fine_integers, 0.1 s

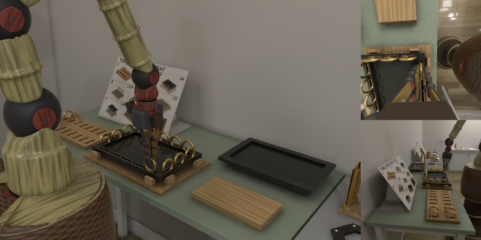R 388 -12 74, 5 0 -100, -100 -7 -5, 7. Base. Camera -325 -807 635, 68 63 -37, 69 -73 2
38825,-1173,7430,-22715,21155,-529,708,0,0,0

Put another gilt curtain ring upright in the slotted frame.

38766,-1154,6575,-22718,21166,-534,1924,1,-2,1
